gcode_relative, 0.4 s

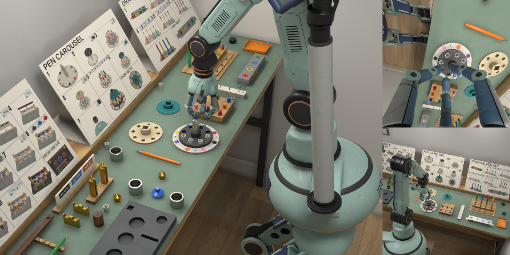R 289 -81 135, 1 0 -100, 93 -37 1, 22, tips 0 -19 147, 17 10 146, -17 10 147. Base. Camera -34 1311 1187, 20 -77 -61, -97 -25 0

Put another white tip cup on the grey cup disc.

G91 G1 X45.1 Y79.9 Z14.7 A-0.3 B0.1 C3.0 S22.4
